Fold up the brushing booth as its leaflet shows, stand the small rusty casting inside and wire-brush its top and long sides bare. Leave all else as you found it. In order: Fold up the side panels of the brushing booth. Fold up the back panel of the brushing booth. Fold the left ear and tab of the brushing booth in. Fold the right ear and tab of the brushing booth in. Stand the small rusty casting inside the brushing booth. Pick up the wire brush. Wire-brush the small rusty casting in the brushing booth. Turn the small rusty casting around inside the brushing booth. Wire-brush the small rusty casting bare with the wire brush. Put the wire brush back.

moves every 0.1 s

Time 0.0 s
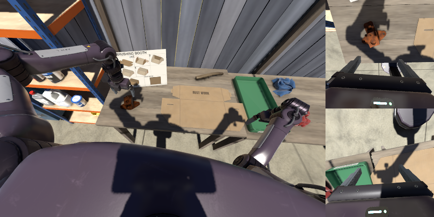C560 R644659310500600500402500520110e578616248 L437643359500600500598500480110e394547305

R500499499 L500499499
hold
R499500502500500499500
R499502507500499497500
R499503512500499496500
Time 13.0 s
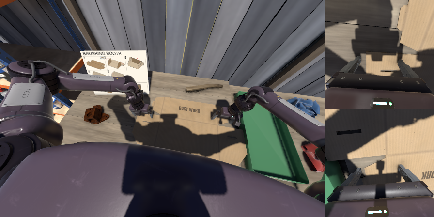C560 R596669323493600502402493520110e618575254 L465669332506600499598494480110e402560310

R500504499 L499504499
R500505499 L499505499
R500506499 L499506499
hold
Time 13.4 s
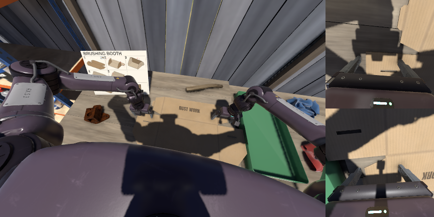C560 R597669323495600502402494520110e618575256 L465669333505600499598495480109e403561311

hold
R498503499 L501503499
R497501499 L502501498
R494500500 L505500498
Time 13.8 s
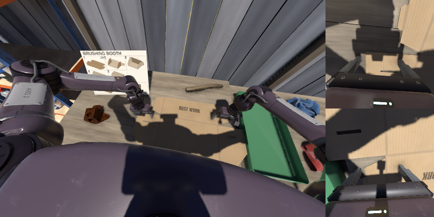C560 R596669323495600501402495520110e618575255 L465669333504600499598496480110e403561311

R491499500 L507500497
R490500500 L509500497500500497500
R491500500 L507500497
R486500501 L500500497
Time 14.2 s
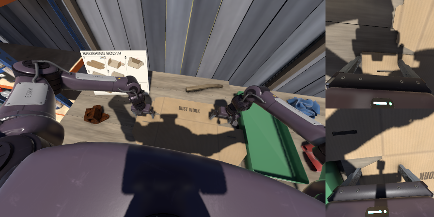C560 R593669323494600501402494520110e617575255 L468669332505600499598494480110e404561311

R483500501 L490500498
R476500500 L480500499
R472500500500499501500 L476500500
R471500500 L475501500
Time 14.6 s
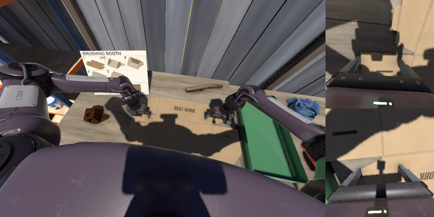C560 R584669323495600501402495519110e615577257 L459669332506600499598494480110e398560307

R472500500 L476501500e488495491
R472499500 L476501499
R472500500 L477501499
R475500501 L479501500
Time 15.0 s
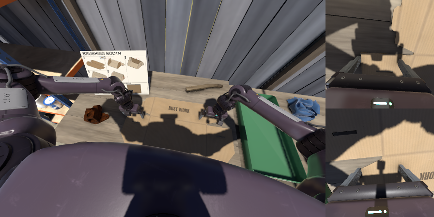C560 R574669324495600501402495520110e612579261 L449669332507600499598493480110e392558302

R479499500 L483501500
R490497499 L488501500
R502495496e504495498 L494501500
R512492489
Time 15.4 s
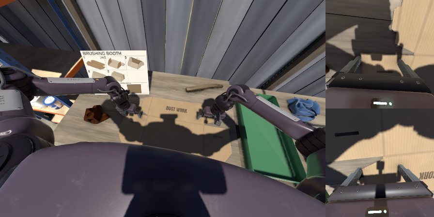C560 R573668322494600501402494519110e612579261 L446669332507600499598493480109e389557299

R520490483
R525493476
R528497472
R529499470
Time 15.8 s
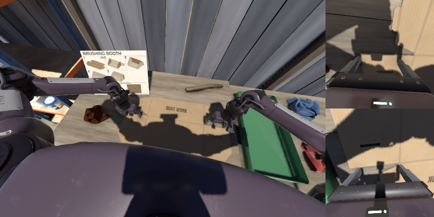C560 R584666312493600501402493519110e619575250 L445669333507600499598493480109e389557300

R528500471
R521504478
R512508485
R505508493
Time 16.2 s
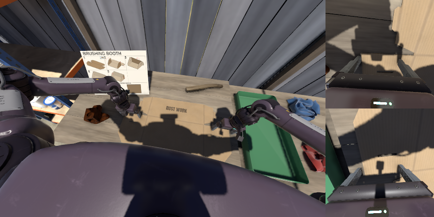C560 R592668304493600501402493519110e624571240 L445669333507600499598493480109e389557300

R501506497
R499503499
hold
hold
R497500499 L499501499
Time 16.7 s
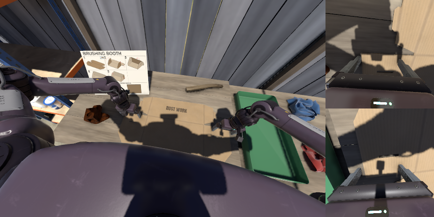C560 R592669303494600501402494519110e624571240 L445669333507600499598493480109e389557300

R494500500 L500501498
R492500501 L500501497
R491500501 L501501496500499499500
R492500501 L502501495
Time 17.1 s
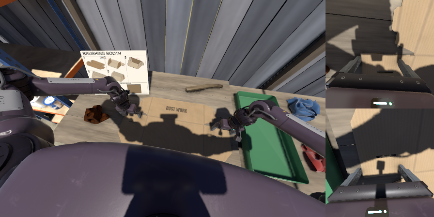C560 R591669303494600501402494520110e623572240 L446669332506600499598494480110e389557299

R493500501500499501500 L502501495
R494496501 L502497495
R495492501 L503493496
R495486500 L505487499
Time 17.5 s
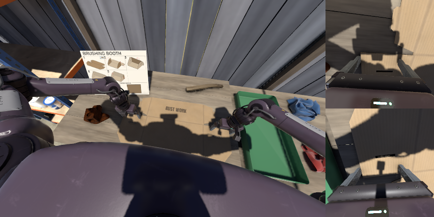C560 R590668303495600500402495519110e623572241 L445668331506600499598494481110e388557299

R494482500 L506482498
R493479501 L508478498
R491476502 L510475498
R488474502e502492504 L513474498e502490503
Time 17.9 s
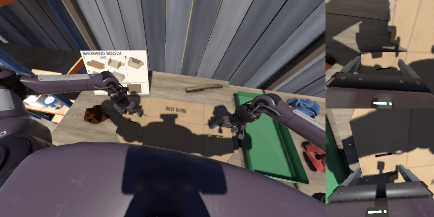C560 R589660304495600500402495519110e624569241 L446661331506600499598494481110e387554297

R486474502e502489506 L515474498
R485477503e501490508 L516476497
R485481503e500491509 L515480497
R490491502e500493506 L510491498
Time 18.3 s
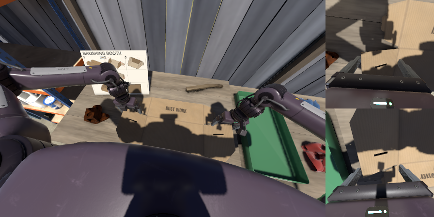C560 R585650305495600500402495519110e625564244 L450650330505600499598495482110e387550299

R497503500e501497500 L504503499
R502514499e501501497 L498514500
R505520499 L495520501
R506521499 L495521501
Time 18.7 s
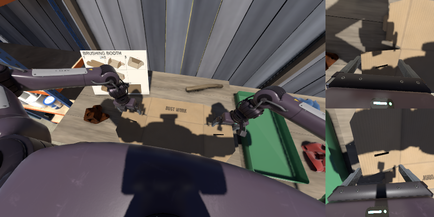C560 R587653304495600500402495519110e625564243 L448653331505600499598495481110e387552298

R506519498 L495518501
R506512498501500502500 L494511501
R508505497501499501460 L492505500500501499460
R509501494502491501460 L490501497501509499460
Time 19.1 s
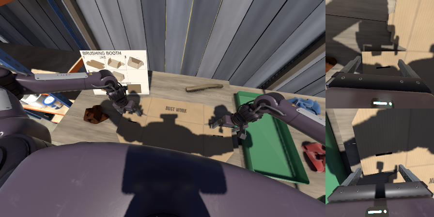C560 R590659303494600501402494518110e625564240 L445659331507600499598493480110e386553296

R509500491502481501460 L489500494502519499460
R510500489503473501500 L487500493503527498500
R512500487504468500460 L484500492503532498460
R512500486504466500460 L483500492503534498460e491496487
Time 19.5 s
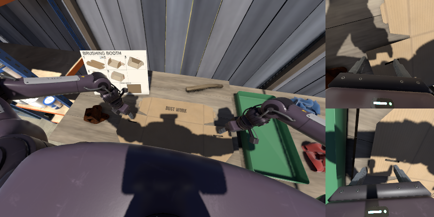C560 R595659299492600503403493479073e627562234 L439659329509600499583492444073e381553291

R513501485504465500460 L483501492503535498460e491494487
R513501486504466501460 L483501491504534498460
R513500486504466501460 L483500491504534498460
R513500485504465500463 L483500491503535499460
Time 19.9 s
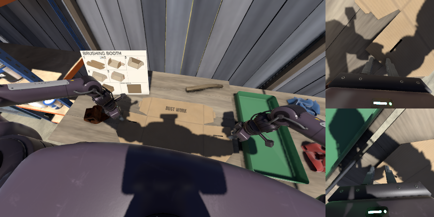C560 R601660293489599504427494432023e628558227 L432660326512599499543494410029e377551283

R512501486504465500500 L483501491503535499471
R512502486503467500500 L484502491504533498500
R510504487503470500500 L486504491503530498500
R505510491503478501500 L492510493502522499500
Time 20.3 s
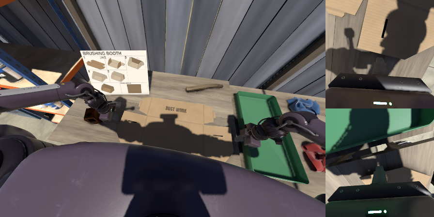C560 R606661287487599503470499405000e628555223 L425661322514599498493498400000e374551277

R501516495502487500500 L498516496502513500500
R497517499 L502517498501506500500
R496515500500499500500 L503515498
R497509499 L502509499
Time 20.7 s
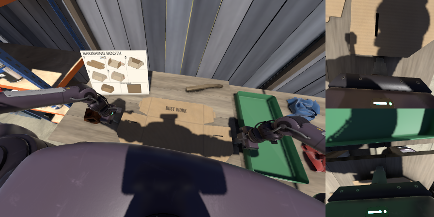C560 R605667287486599503481500402000e628558224 L425667321514599497481500402000e375553280

hold
L500499498
hold
hold
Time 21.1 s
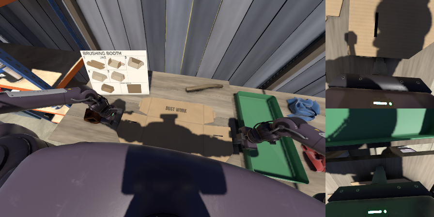C560 R605669286486599503481500402000e628558225 L425669321514599497481500402000e376553281

hold
R500500501
R500500501
hold
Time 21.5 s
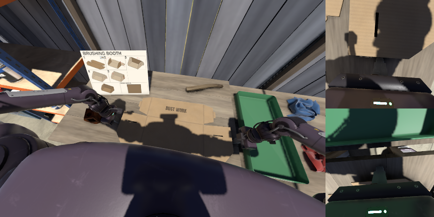C560 R605669287486599503481500402000e628558225 L425669321514599497481500402000e376553280

hold
R497499500 L502499497
R494498500500499500500 L505499496
R492495501 L507496496
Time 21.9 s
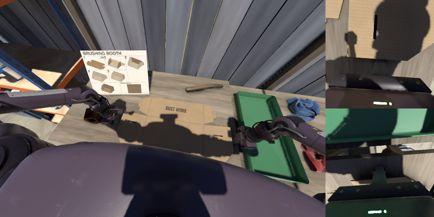C560 R603669287486599502482500402000e628559225 L427669320514599497481500402000e376553281

R492491501 L507492496500499500500
R493485500500500499500 L506486497
R493479499 L507479498500500501500
R489472500500500498500 L510472497501500503500
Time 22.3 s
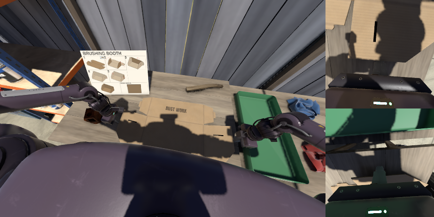C560 R601661288488599502482500402000e628557224 L429661319512599498482500402000e375552279

R484467502499500496500 L515468496501500504500
R478464503499500494500 L522464496501500505500
R471464505499499494500 L529463496501501506500
R465467506499499495500e499503527 L535466494501500505500
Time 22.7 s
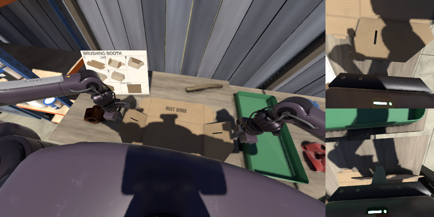C560 R593647290496600501482501402000e628556227 L437647318504600500482500402000e377550283

R460471507499500497500e497503535 L540471493500500504500
R456478507499500498500e494497544 L544477492
R452484507e491490549 L547483491e534485541
R451491507e486487552 L549491490e540484542
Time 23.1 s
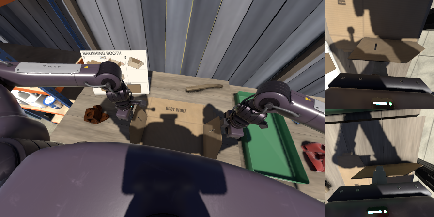C560 R571636293500600500482500402000e626554245 L459636314500600500482500402000e388545299

R451499506e481486553 L549499490e548485541
R453508506e476486553 L547509490e552491537
R456518507e470489552 L544519491
R460525507e469495546 L540526492
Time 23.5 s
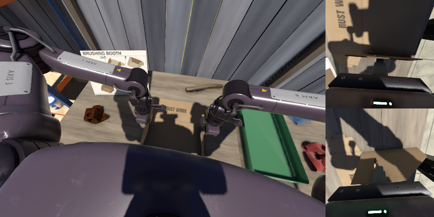C560 R553640296500600500482500402000e615548268 L477640310500600499482499402000e410542315

R465532505 L534532493
R472537503 L527537494
R479540501 L520540494
R488535500 L512535496
